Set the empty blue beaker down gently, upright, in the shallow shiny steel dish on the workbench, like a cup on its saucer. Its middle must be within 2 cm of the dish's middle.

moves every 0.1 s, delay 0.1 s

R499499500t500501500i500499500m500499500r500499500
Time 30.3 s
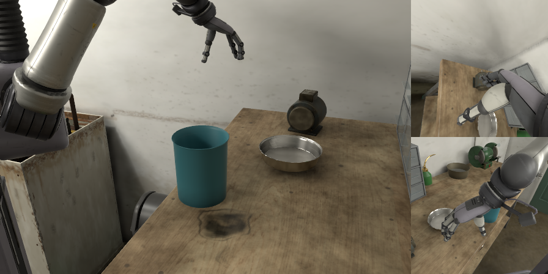C525 R515554501500600500592500539080t513490603i518589604m503590605r489590602e458502425

R499499492500501500500t500505501i500495501m500495500r500495500
R499500479t500504501
R498500461500503500500t500506502m500499500
R497500445500504500500t500501500m500498500
R497500434500505500500m500499500e485498445
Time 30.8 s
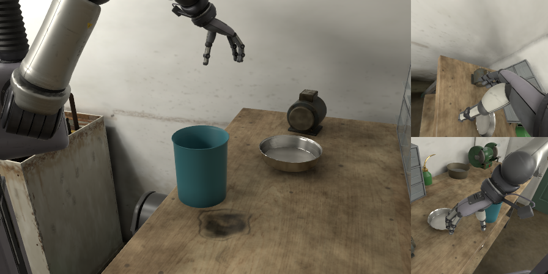C525 R515554494500600500593500538078t513495605i518584605m503586605r490585602e457501420

R497500428500505500500e489507436
R497502427500506500500t500499500e496519429
R497503427499506500500e501532425
R497504427499506500500e504545425
R497505427499505500500e504556428
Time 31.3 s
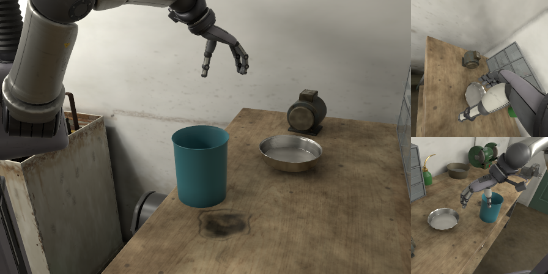C525 R514555464500600501595500530078t513494604i518584605m503585605r489585602e453505394

R497507428499505500500e503567433
R498509428499506500500e502576440
R498512431499506500500e500581450
R498515434499506501500e498582461
R498517443499505501500e495574472
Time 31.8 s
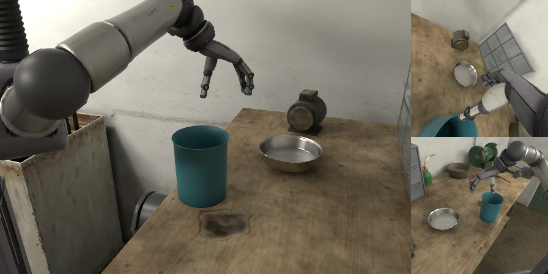C525 R514558435501600501597499523078t513494605i518584605m503585605r489585602e455532367

R498518455499504501500
R499514470499503500500
R499509484
hold
hold
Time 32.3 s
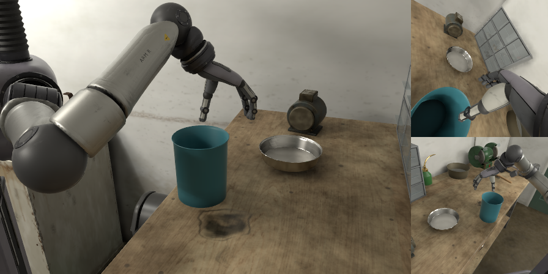C525 R513564420500600500598500519078t513494605i518584605m503585605r489585602e453554359

hold
hold
hold
R500499502
R500498502
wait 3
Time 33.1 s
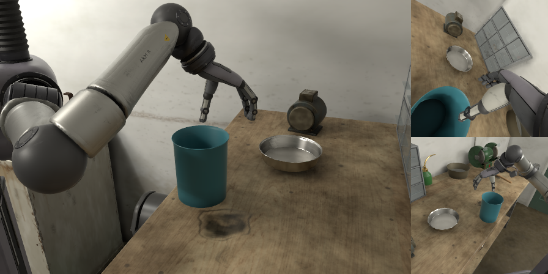C525 R513564420500600500598500519078t513494605i518584605m503585605r489585602e453554359

R500508503t500504500i500497500m500496500r500496500
R500518504t500507501i500496501m500498500r500494500
R500531505t500502500i500497500m500497500r500497500
R500538504t500506500i500492500m500491500r500492500
R500540503t500509499i500490499m500488500r500490500
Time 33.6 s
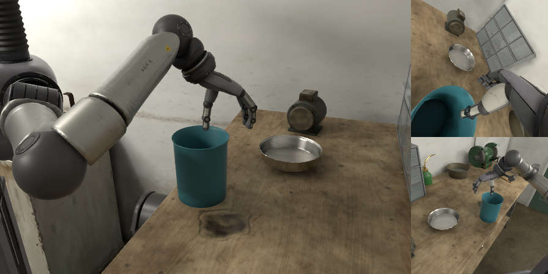C525 R514570420500600500598500519070t513499605i518580606m503582605r490580602e452557359

R500537502i500490500m500488500r500488500e492517495
R499531502t500509500i500489500m500488500r500488500e492513496
R499523501t500510500i500495500m500495500r500495500
R499514501t500504500i500495500m500495500r500495500
Rt500503500i500496500m500496500r500497500
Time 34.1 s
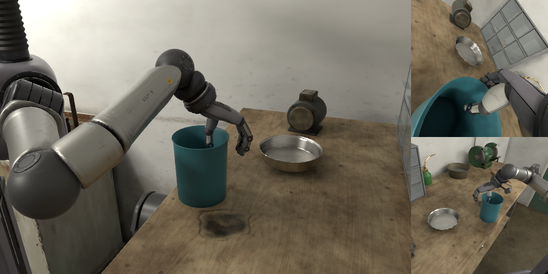C525 R514584421500600500598500519041t513512605i518566605m503566605r490566602e450563357

R500502501t500503500
Rt500508499i500496499m500498499
Rt500502500i500499500m500499500
Rt500507499i500496500m500498500
Rt500503500i500496500m500496500r500495500
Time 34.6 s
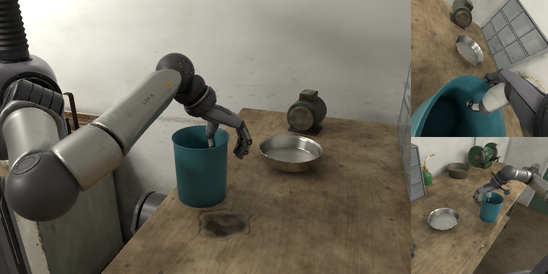C525 R514585421500600500598500519032t513517604i518562605m503562605r490563602e449564357

Rt500504500i500495500m500495500
Rt500503500i500495500m500495500r500495500
Rt500503500i500496500m500496500r500495500
Rt500503500i500495500m500495500r500495500
Rt500503500i500495500m500495500r500495500
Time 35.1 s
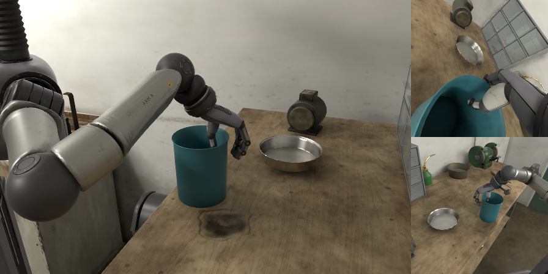C525 R514585421500600500598500519020t513522604i518555605m504556605r490556602e449564357

Rt499503500i500495500m500495500r500495500
Rt499503500i500495500m500495500r500495500
Rt500504500i500495500m500495500r500495500
Rt500504500i500495500m500495500r500494500
Rt500504500i500495500m500495500r500494500
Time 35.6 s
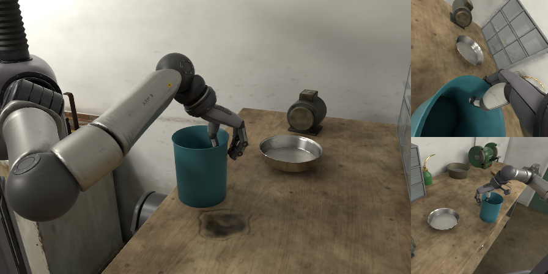C525 R514585421500600500598500519008t513527604i518548605m504548605r490549602e449564357

Rt500504500i500495500m500495500r500494500
Rt500504500m500496500
Rt500504500
Rt501508498i500494498m500499499r500495500
Rt501514495i499490496m500497498
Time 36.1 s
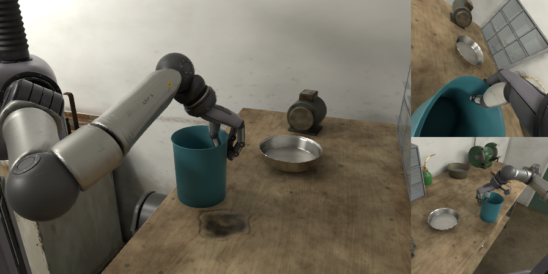C525 R514585421500600500598500519000t513531605i518544606m504543605r490542603e449564357

Rt502518492i499488494m500496497
Rt502520491i498487494m500495497
R499496501500501500500r501496497
R500489501t502521491i496486494m501494498r501495497
R505480503500503500500t502521490i495486494m501494497
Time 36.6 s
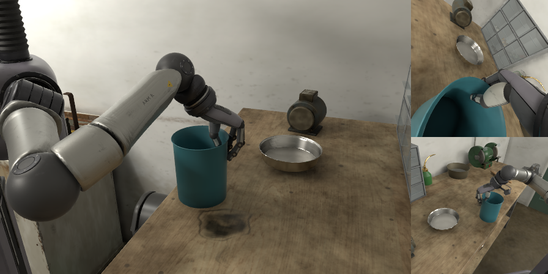C525 R514585421500600500598500518000t513533604i522542605m503542604r489539603e449564357

R513474507500504500500t502522490r501496498
R525473515500506500500i496485493
R540477523500507500500
R551479528500508500500t503525487i499483492r501499500
R555477530500509500500t504528485i499482491m500495497e536447541
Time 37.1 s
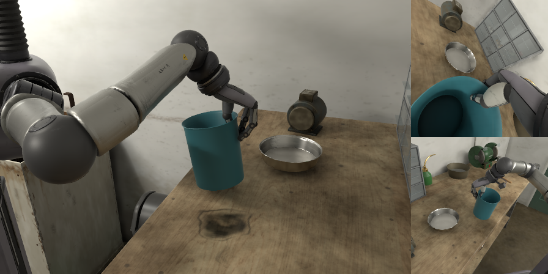C525 R523575426500600500599500511000t512532604i516542605m504541604r490536601e456552361

R557478531500509499500t504529484i499481490m500494497e536455547
R558484532500509499500r500498499e536465552
R560492533500509499500t504528485r500497498
R561497534500509499500
R558499532500509499500
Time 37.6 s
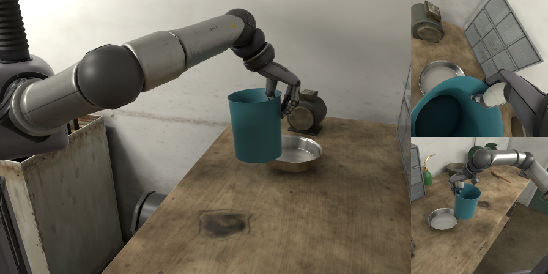C525 R546569438499600500600501499000t513533604i518542606m502540604r489537602e470533380

R551499528500508499500
R541499523500506499500
R531499517500505499500
R520499511
hold
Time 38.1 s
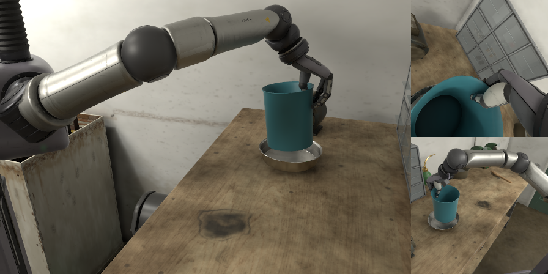C525 R565569448500600500599500489000t513533604i518542606m502540604r489537602e481531404

R503499502
hold
hold
Ri498480490m502494497r501499499
hold
hold
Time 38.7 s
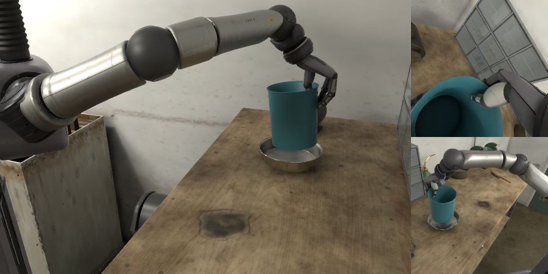C525 R567569449500600500599500488000t513533604i518542606m502540604r489537602e482531408

R498498500
hold
hold
R498504499502500502500
R498511498504500503500
R498518497506500504500m501494497r500499500
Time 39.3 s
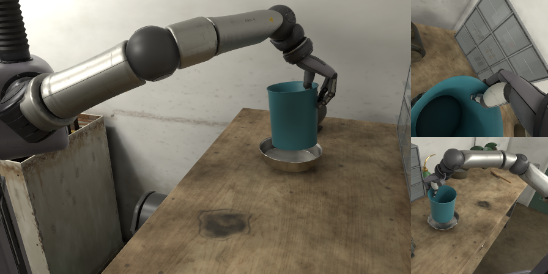C525 R567570449500600500599500488000t513533604i517543606m503541604r490537601e482531408

R498521497506500505500e504514491
R498519498506500505500
R499516499505500504500
R499512500
R499509500
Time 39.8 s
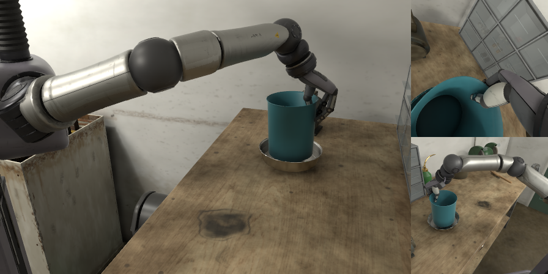C525 R567577448493599508599508488000t513533604i517543606m502541604r489538602e483536405

R498507500
R499506500
R499504500
hold
R498500501
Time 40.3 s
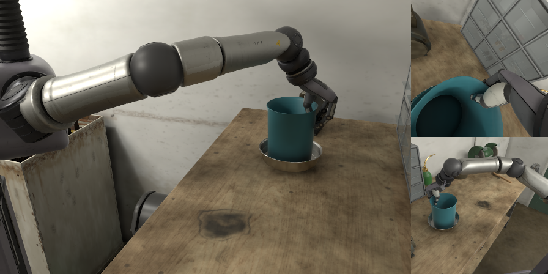C525 R567581448493599509599509489000t513533604i517543606m502541604r489538602e483537404

hold
hold
Rt503528484i498479489
Rt501515494i499489496m501497499r500499500
Rt501500500i499500500m500499500r500499500
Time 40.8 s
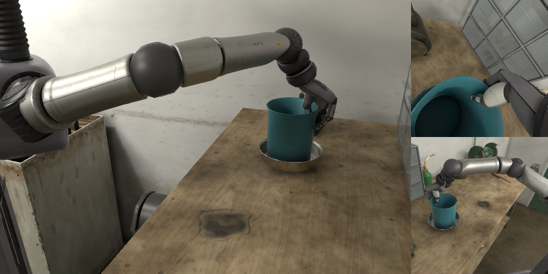C525 R566581448493599509599509488000t512533604i518542606m502541604r489538602e483537404

Rt500499500i500502500m500501500r500501500
Rt500498500i500504501m499503500r500503500
Rt500498499i500505500m499505500r500506500
Rt500494500i500511500m500510500r500509500
Ri501512500r500511500
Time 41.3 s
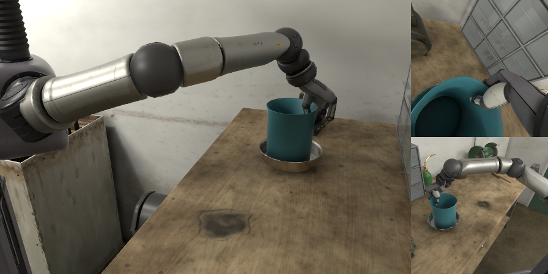C525 R566581448492599509599509488003t512529604i517545606m502544605r489541602e483537404

Rt500497501i501509500r500509500
Rt501501500i501502499m501503501r500507500
hold
R499495500t500493500i500506499m501509501r500509500
R499488500t500484500i500516500m501515500r500517500
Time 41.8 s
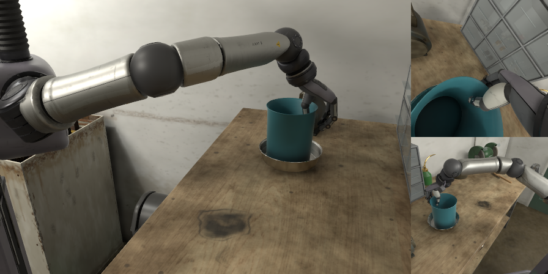C525 R566581448492599509599509488014t513526604i518553605m503552605r489553602e483537404

R499475500t500479500i500521500m501520500r500517501
R499462501i500515500m500515500
R499449500r500509500
R500438499
R501437497
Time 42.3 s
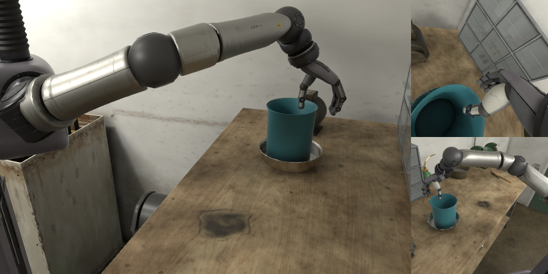C525 R567569448492599509599509488055t513505604i518574606m503573606r489572603e483534406

R503443495
R503458495
R502476496
hold
hold
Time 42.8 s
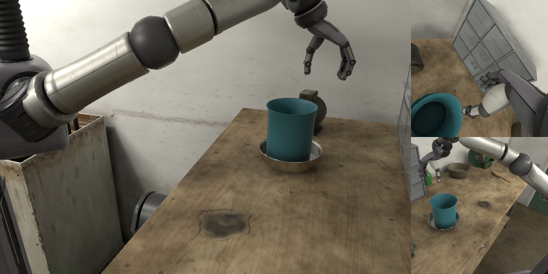C525 R568551446492599510599509489057t513504604i518574606m503574606r489575602e482528416

hold
hold
hold
hold
hold
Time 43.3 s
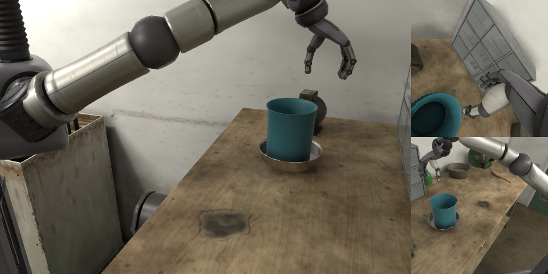C525 R568550446492599509599509489057t513504604i518574606m503574606r489575602e482528417

hold
hold
hold
hold
hold
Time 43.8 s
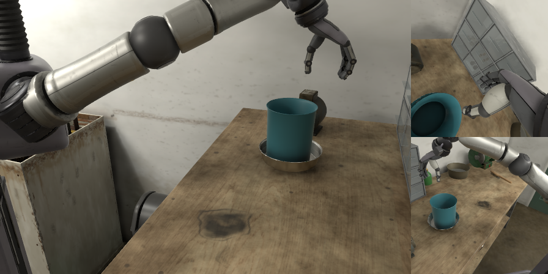C525 R568550446492599509599509489057t513504604i518574606m503574606r489575602e482528417

done
